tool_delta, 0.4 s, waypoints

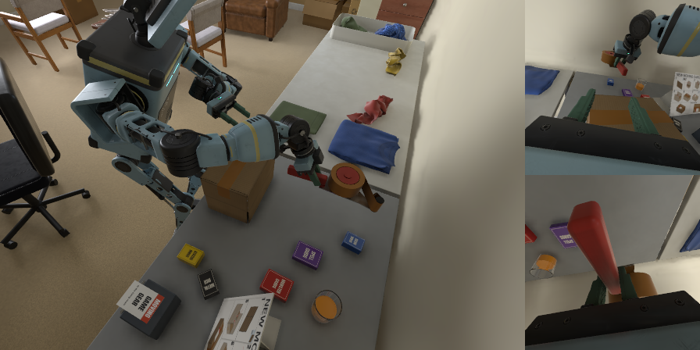R 202 660 521, 47 86 -18, 36 0 93, 22. L -62 608 757, 78 20 -59, -60 -2 -80, 60. Base. Camera 905, 2 78 63, 100 -3 0

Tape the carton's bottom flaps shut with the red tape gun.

R499501499500499500478 L500499500 B523440563
